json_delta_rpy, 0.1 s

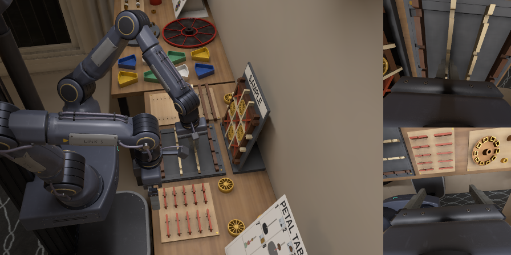R 322 -308 238, 0 0 -100, 0 -100 0, 110. L 473 6 36, 9 0 -100, -100 0 -9, 7. Base. Camera 372 -904 1073, 7 69 -72, 99 -13 -3

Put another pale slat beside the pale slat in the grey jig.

{"left": {"position": {"x": 0.4, "y": 0.1, "z": -1.4}, "grip": 0.00}}
